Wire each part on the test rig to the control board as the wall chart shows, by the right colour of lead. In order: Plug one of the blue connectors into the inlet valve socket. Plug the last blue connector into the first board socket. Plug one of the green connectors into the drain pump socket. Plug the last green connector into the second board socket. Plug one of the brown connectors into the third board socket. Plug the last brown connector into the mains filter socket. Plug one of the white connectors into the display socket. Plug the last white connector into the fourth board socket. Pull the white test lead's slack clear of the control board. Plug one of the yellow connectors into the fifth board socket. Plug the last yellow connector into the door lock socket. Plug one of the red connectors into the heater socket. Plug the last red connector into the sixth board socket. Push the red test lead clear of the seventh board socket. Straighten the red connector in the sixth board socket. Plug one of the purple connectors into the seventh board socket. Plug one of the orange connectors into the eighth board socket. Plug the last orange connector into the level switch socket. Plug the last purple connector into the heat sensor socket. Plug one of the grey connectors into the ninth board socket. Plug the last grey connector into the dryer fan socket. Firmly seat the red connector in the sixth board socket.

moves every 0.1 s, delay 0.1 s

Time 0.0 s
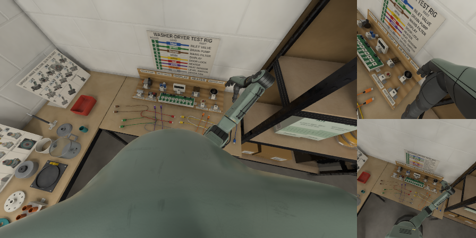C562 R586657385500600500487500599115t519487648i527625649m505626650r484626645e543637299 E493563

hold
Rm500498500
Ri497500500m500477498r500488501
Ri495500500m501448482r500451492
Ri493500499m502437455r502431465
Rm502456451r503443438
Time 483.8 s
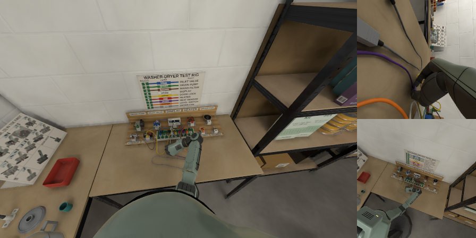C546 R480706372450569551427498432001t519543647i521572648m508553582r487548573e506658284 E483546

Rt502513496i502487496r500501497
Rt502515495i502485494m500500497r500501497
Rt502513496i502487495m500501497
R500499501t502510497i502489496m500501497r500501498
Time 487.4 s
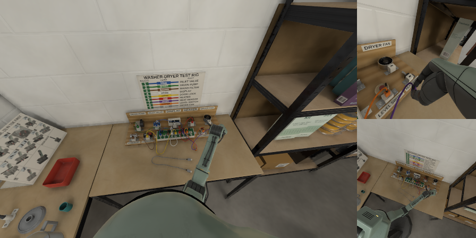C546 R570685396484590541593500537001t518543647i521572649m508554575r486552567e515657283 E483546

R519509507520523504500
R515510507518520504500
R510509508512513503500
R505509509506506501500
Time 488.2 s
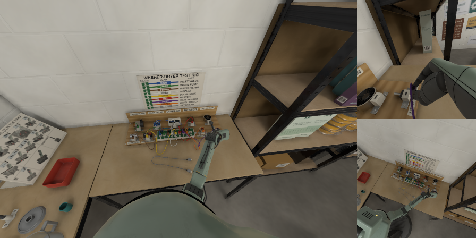C546 R580690403498572569600501503002t519542648i521572649m508554575r486552567e514658282 E483546

R499500500
hold
hold
hold
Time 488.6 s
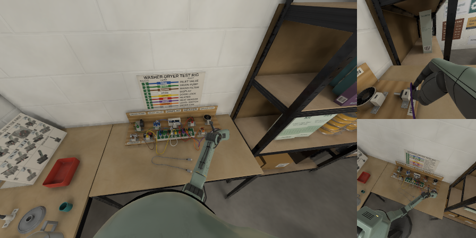C546 R580690403498572569600501503002t520542648i521572650m508554575r486552567e514658282 E483546

hold
R500500505
R500500511
R500501515500500501500
R500502516500499501500
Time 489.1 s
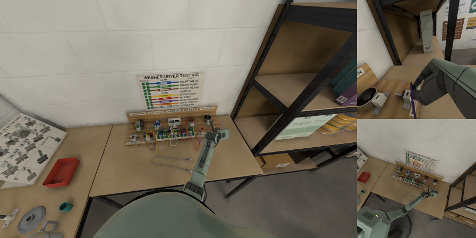C546 R580690406497572569600501503002t520542648i521572650m508554575r486552567e515656286 E483546

R500502514
R500503510501499501500
R500504506t501509497
R500504502500500500500
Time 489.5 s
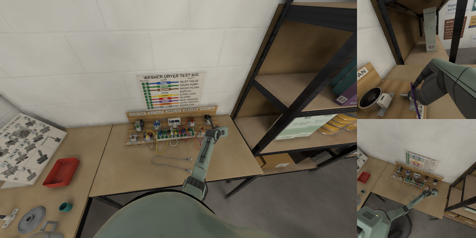C546 R580691411495572570600502504002t520542648i521572650m508554575r486552567e516654289 E483546

R500504501
R500504500
R500505500
R500506500
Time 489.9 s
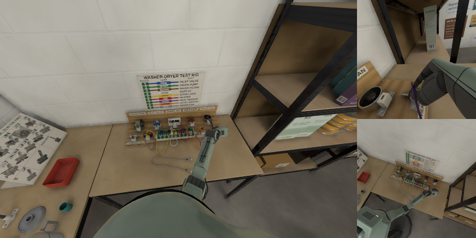C546 R580693412496572570600502504002t519542648i521572650m508554575r486552567e516654290 E483546

R500506500t501511497i502488496m500500501
R500506500t501514496i503486495
Rt501516495i503483494
Rt501519494i503482493
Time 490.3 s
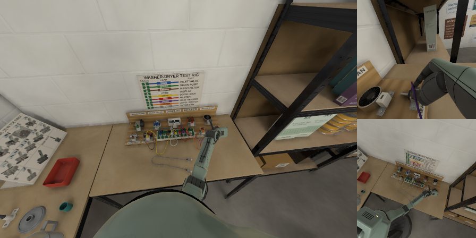C545 R580694412496571570600502504002t520542648i522571650m508554576r486552567e516654290 E483546

Rt501521492i503480491
Rt501522492i503479491
hold
hold
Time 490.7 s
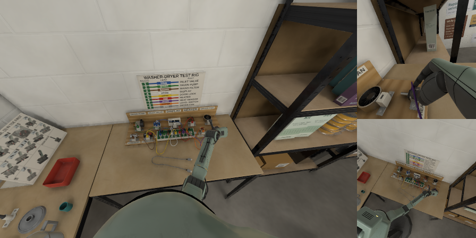C546 R580694412496571570600502504001t520542648i522571649m508554576r486552567e516654290 E483546

hold
hold
R498505500501499497500
R497505499502498494500
R498507500501499495500
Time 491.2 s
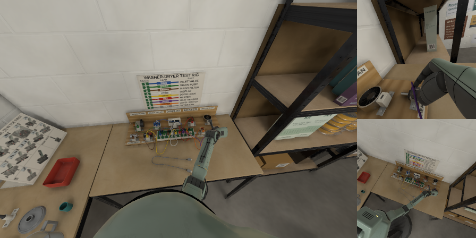C546 R580694412497570571600499505001t520542648i521571649m508554576r486552567e515655288 E483546

R499508500
R500509501
R500511501
R500513501
